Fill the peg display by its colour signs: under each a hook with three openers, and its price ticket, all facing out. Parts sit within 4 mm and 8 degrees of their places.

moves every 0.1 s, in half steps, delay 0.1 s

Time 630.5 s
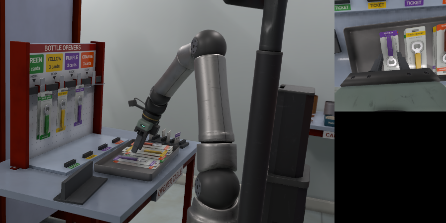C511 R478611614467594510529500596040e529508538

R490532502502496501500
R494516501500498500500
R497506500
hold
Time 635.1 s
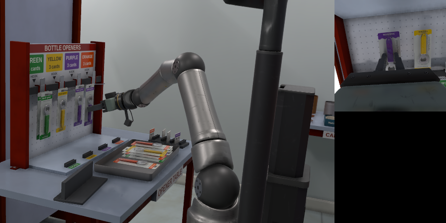C511 R428581654411532531467500406023e518526563

R478502508
R478502508
R478504508
R485502506
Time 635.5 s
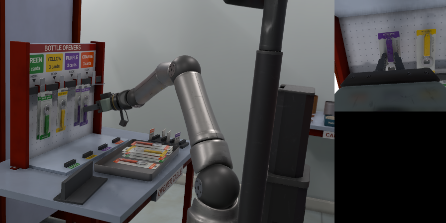C511 R422583656411532531467500406023e515529565

R492502504
hold
hold
hold
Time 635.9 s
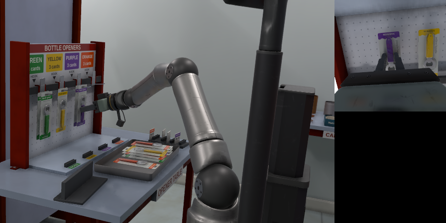C511 R420583657411532531467500406023e514530566

hold
R500500500500500500518
hold
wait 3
R507500498
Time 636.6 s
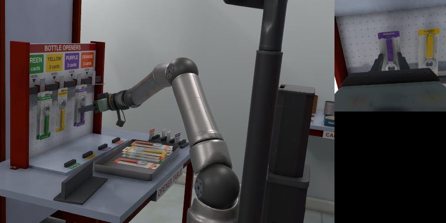C511 R420583657411532531467500406041e514530566

R518500494
R541500484
R562500478500498500500
R568500473506492499500
